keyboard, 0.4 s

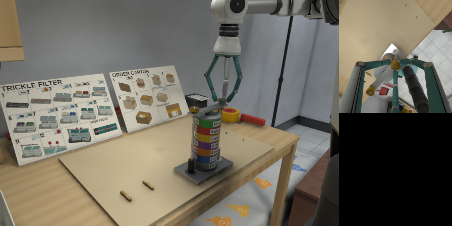R 182 229 792, 0 100 -1, 79 0 -61, 34, tips 0 -23 199, 21 12 199, -21 12 199. Base. Camera 1301, 1 33 94, 100 -2 0

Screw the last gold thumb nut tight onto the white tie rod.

> q45
